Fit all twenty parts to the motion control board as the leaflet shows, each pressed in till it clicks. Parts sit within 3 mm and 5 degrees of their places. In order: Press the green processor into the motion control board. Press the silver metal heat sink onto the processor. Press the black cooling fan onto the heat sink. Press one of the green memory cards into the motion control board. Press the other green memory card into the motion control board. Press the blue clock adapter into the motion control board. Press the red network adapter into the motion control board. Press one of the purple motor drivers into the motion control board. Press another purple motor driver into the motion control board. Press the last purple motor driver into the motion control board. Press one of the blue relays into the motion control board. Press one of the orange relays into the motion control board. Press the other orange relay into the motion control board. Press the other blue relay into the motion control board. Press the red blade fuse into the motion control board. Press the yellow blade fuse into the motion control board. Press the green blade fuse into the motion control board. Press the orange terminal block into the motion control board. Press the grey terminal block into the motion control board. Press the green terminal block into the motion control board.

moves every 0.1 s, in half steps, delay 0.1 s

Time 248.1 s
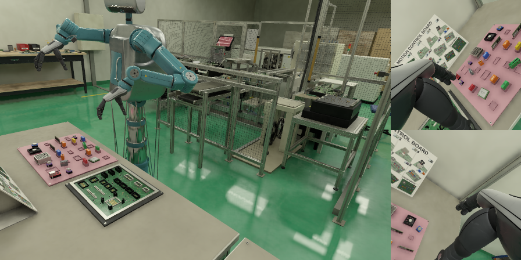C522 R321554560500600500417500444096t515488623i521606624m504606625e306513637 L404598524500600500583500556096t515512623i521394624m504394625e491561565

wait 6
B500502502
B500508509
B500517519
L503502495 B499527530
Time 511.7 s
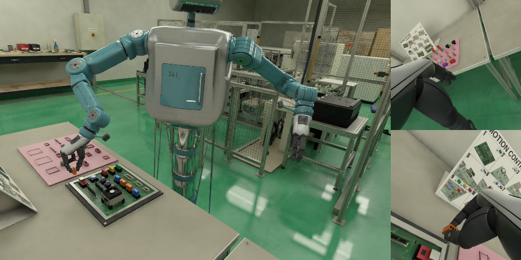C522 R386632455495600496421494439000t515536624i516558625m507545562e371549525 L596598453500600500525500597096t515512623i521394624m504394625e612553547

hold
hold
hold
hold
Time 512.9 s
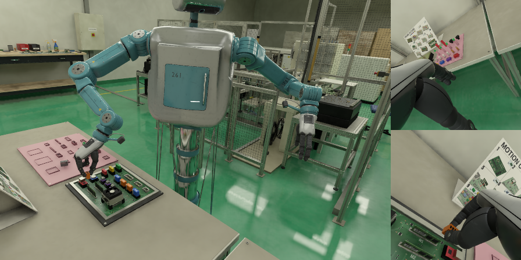C522 R404633450496600496425494435000t515536624i516558625m507545562e378552516 L603598455500600500521500598096t515512623i521394624m504394625e615553550

R598506511500496500500e544528465
R600504510500496500500e548530466
R600506510500496500500e553532469
R598506511500494500500e558532471
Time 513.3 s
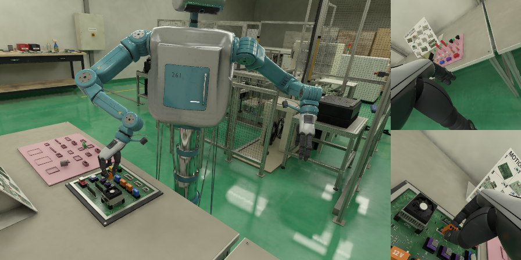C522 R422634452496600496426494433000t515536624i516558625m507545562e387558509 L603598455500600500521500598096t515512623i521394624m504394625e615553550

R598506511e563532474
R598510511500496500500e569532474
R595518510500496500500e572530477
R578532509500496500500
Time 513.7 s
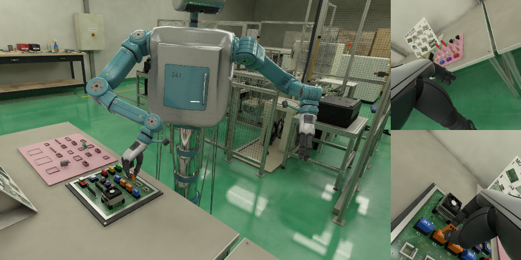C522 R446636455496600495429494430000t515536624i516558625m507545562e400565503 L603598455500600500521500598096t515512623i521394624m504394625e615553550

R559540507
R533542504
R513534500500498500500
R500520500
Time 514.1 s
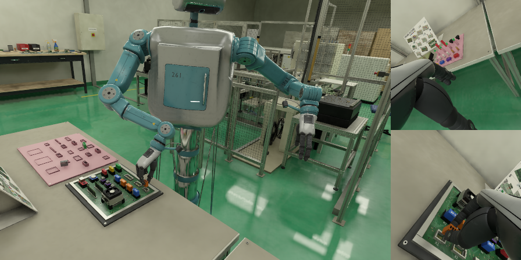C522 R456644456496600495430494429000t515536624i516558625m507545562e413571502 L603598455500600500521500598096t515512623i521394624m504394625e615553550

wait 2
R500500500
hold
R500502500
R503504501501500497500
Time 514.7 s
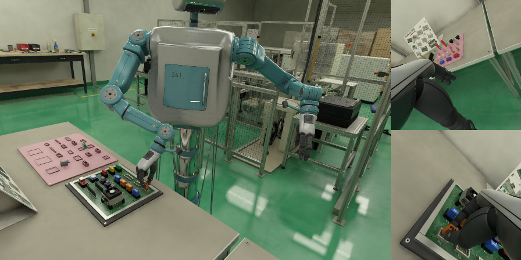C522 R456646456496600495430494429000t515536624i516558625m507545562e413572503 L603598455500600500521500598096t515512623i521394624m504394625e615553550

R503508501
R500510500500500500500
R500512500
R500512500
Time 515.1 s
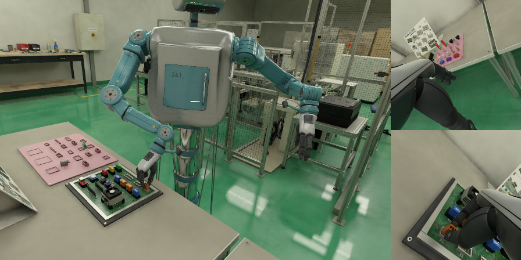C522 R456647456496600496430494429000t515536624i516558625m507545562e414572503 L603598455500600500521500598096t515512623i521394624m504394625e615553550

hold
hold
R500504500t503517494i503485494m500500501
R501508502t504528488i505474488
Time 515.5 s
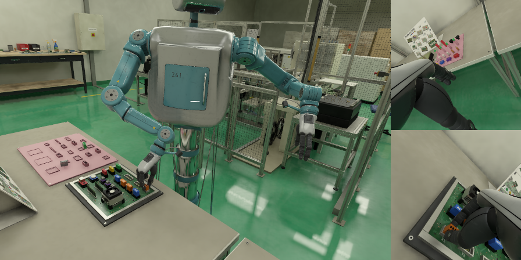C522 R456648456496600496430494429000t515536624i516558625m507545562e415573503 L603598455500600500521500598096t515512623i521394624m504394625e615553550

R499514503t505535483i506468483
R499522503t505534482i506468482
R499528503
R499530504t505533483i507467481m500500499
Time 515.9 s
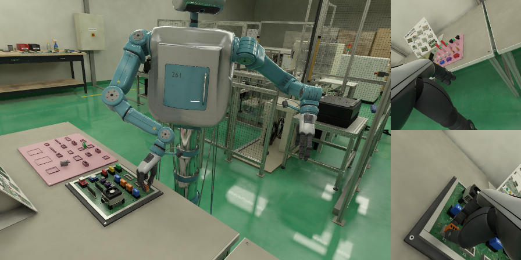C522 R456649456496600495430494429000t515538624i516557625m507545563e415573504 L603598456500600500521500598096t515512623i521394624m504394625e615553550

R497530505
R497528503
R497518503e501500497
R497506503e498496494
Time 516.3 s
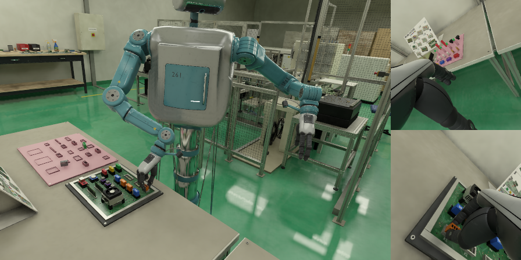C522 R457649456496600494430493429000t514538623i516558625m507545563e415573504 L603598456500600500521500598096t515512623i521394624m504394625e615553550

R498496501
R500490500
R500490500
hold
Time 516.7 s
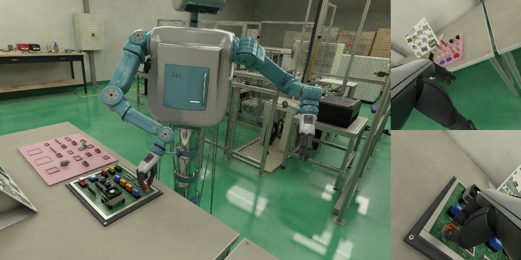C522 R456649456496600496430494429000t515538624i516558625m507545562e414573503 L603598455500600500521500598096t515512623i521394624m504394625e615553550

hold
hold
R500502500
R500504500t503526489i505474488
R500504500t501509497i502491497
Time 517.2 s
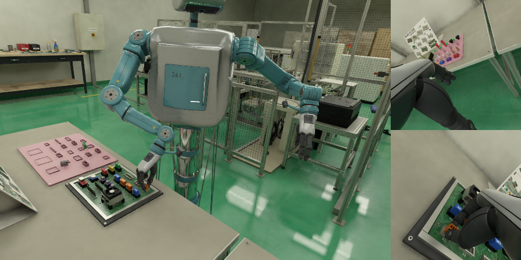C522 R456648456496600496430494429000t515538624i516557625m507545562e414572503 L603598455500600500521500598096t515512623i521394624m504394625e615553550

Rt500499500i500501500
Ri500501500
Rt500499500i499502500
Rt500499500i499502500
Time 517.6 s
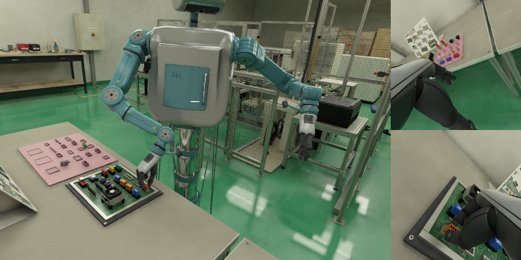C522 R456649456496600496430494429002t515535624i516559625m507545562e415573503 L603598455500600500521500598096t515512623i521394624m504394625e615553550

Rt500497499i499503499
Rt500497499
Ri500501500m500500501
Rt501498501m500500502
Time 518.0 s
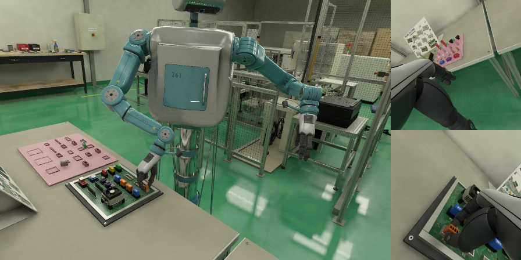C522 R456649456496600496430494429006t514533623i515562625m507545562e415573503 L603598455500600500521500598096t515512623i521394624m504394625e615553550

R500496500m500499507
R496478501500502500500m500499505
R487460504500506500500t500497500i500503500m499499507
R466458513500518500500t500497500m499500505
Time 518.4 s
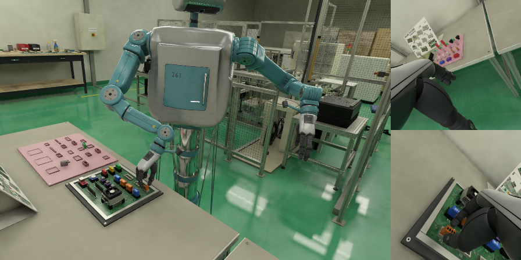C522 R456645456496600496429494429008t515531624i515563625m507544568e414572503 L603598455500600500521500598096t515512623i521394624m504394625e615553550

R446468521500530500500m500500505e466492511
R435484527500536500500e466496517
R433494525500538500500e469500520
R433500525502540499500e470502524
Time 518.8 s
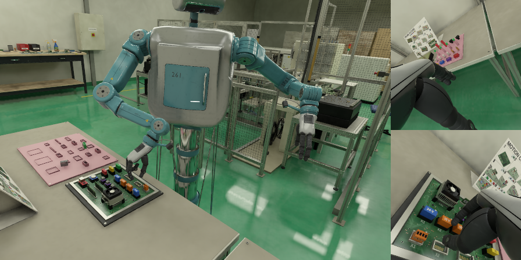C522 R444640461496600496416494446012t515528624i515566625m507543574e406570505 L603598455500600500521500598096t515512623i521394624m504394625e615553550

R431502528503540501500e470502526
R433500527501538502500e470500526
R433500527500538500500e470498526
R431500526500538500500
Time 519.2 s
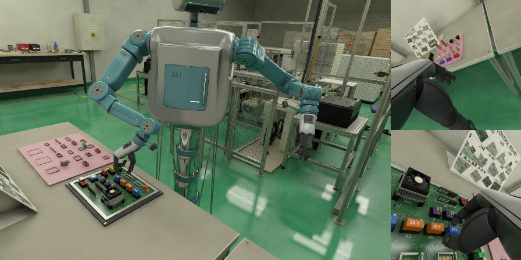C522 R430640467495600498404495473012t515528624i515566625m507543574e399571511 L603598455500600500521500598096t515512623i521394624m504394625e615553550

R431502526500538500500
R433500525501538502500
R433500525501538502500
R433500525500538500500e472488524
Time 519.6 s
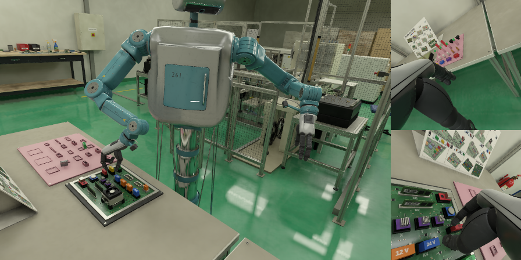C522 R415640472495600500400495501012t515528624i515566625m507543574e393570517 L603598455500600500521500598096t515512623i521394624m504394625e615553550

R431500528500538500500e471486522
R431500526500538500500
R433500525500538500500
R433500525500538500500
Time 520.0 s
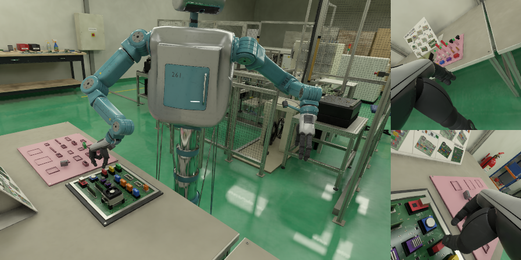C522 R400640478495600501404495529012t515528624i515566625m507543574e387567522 L603598455500600500521500598096t515512623i521394624m504394625e615553550

R431500526500538500500
R431500528500538500500
R431500528501538502500
R431500526503538501500e479482513
